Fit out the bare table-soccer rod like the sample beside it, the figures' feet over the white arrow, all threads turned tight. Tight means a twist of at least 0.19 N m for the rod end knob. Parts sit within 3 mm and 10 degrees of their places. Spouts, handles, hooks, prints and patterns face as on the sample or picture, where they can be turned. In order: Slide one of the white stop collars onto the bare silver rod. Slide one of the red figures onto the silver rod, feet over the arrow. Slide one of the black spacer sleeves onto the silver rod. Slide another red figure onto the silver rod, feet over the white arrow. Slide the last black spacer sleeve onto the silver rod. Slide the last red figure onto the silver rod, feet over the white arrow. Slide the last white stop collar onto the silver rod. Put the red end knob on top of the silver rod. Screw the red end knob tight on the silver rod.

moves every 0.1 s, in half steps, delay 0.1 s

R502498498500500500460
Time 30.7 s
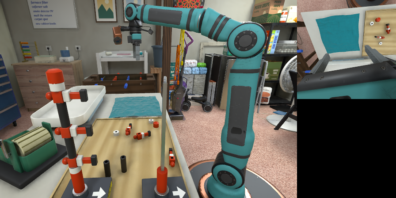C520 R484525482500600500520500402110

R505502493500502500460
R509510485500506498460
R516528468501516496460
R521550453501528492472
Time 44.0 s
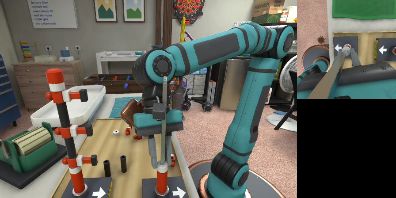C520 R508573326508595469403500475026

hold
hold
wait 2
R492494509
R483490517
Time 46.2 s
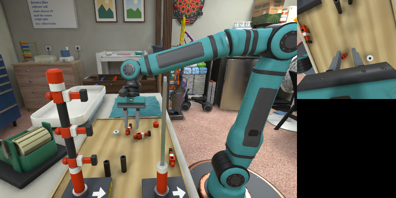C520 R480587399497594466401500510033

R471528584
R480524555502506500500
R489516530
R496508513
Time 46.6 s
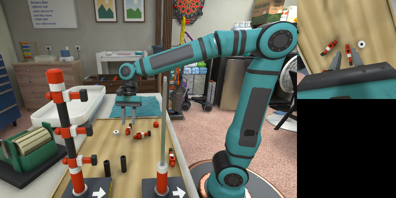C520 R477590408496594467401500513033

hold
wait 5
R502498498
hold
hold
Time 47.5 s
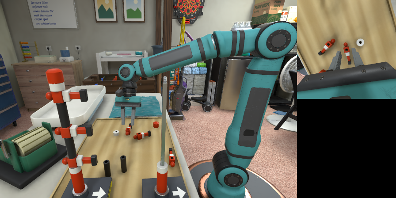C520 R477591408496594467401500513033

R502502498
R503508496
R502520498
R502532498
R502538500
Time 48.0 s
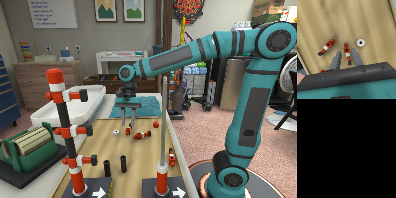C520 R477593408496594467401500513033

R502538500
R502532498
R502522498
R500512498
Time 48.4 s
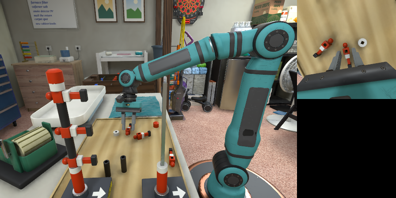C520 R477599408496594467401500513033

R502504500
hold
hold
R502498500502500500492
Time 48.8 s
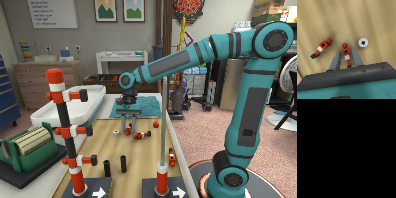C520 R477600408496594467401500513033

hold
R502498498500500500492
R502498498500500500492
R502498498500500500492
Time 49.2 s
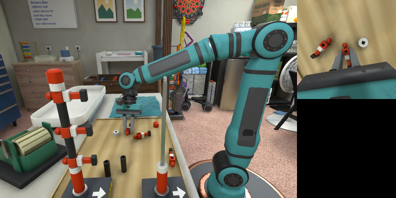C520 R477600408496595468401500513019

hold
hold
R500498500500500502492
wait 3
R504490499500492500500
R509480497500484500500
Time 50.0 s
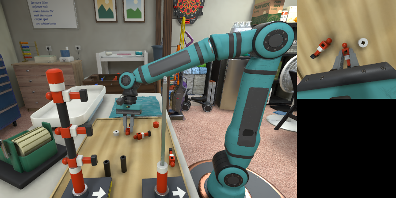C520 R477600408495595468401500513019

R515464497500464500500
R519450493500446500500
R526438490500426500500
R530430489500412498500
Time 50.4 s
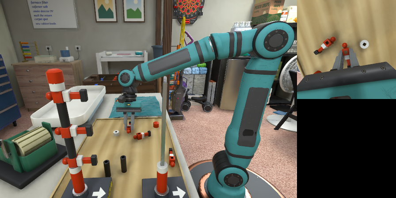C520 R479595407501595468400499495019

R535424488500404498500
R535422486500400498500
R536422482498398500500
R534422482498398500500
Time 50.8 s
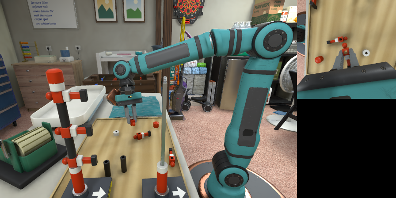C520 R483584405517595473414500448019

R534424480498398500500
R534424480500398498500
R534424478500398498500
R532424477500398500500
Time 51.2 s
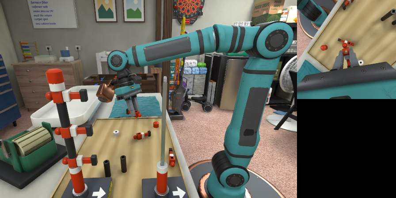C520 R489572402529595487459500409019

R533424475500398500500
R531424473500398500500
R532424471500398498500
R532424469500398498500
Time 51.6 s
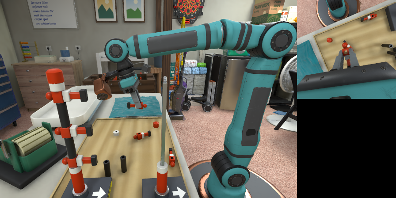C520 R493560398532595504511500401019

R532424467500398498500
R531426463500398500500
R529428461500398500500
R528428458498398500500
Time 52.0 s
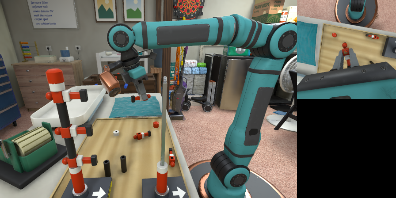C520 R498549393525595520561501421019

R528428454500398498500
R527428452500398498500
R526428446500400500500
R524430443500400500500
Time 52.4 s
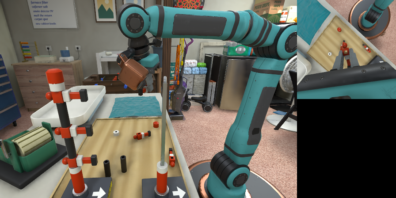C520 R501539386512594531593500463019

R523432439500400500500
R524434433500398500500
R523436429500398500500
R522438423500398500500
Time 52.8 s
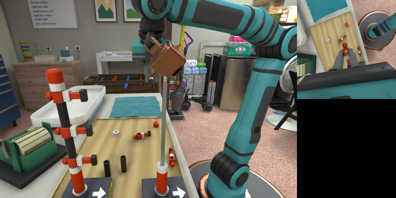C520 R504530377497594533600500508019

R519440416500400500500
R518444410500400498500
R515448401500400498500
R515450395498402500500
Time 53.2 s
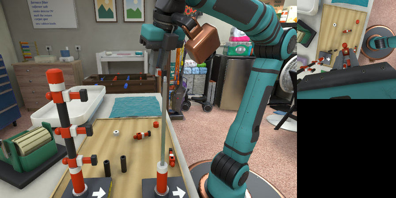C520 R507521363480594526578500562019

R514456387498402500500
R513460380498404500500
R510468376500406500500
R508474373500410500500
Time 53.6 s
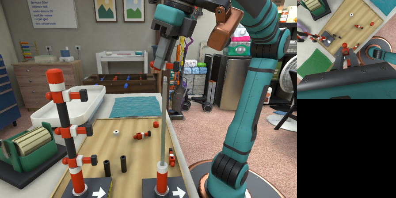C520 R509514345470595513538500592019

R506484383500422500500
R506490397498434500500
R506496422498452500500
R506500444498468500500
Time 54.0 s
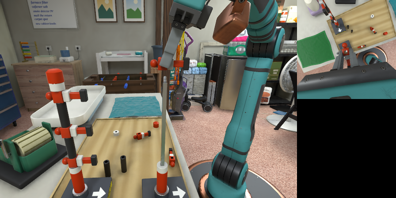C520 R509513330468595502504499600019

R506502468
R505500485
hold
hold
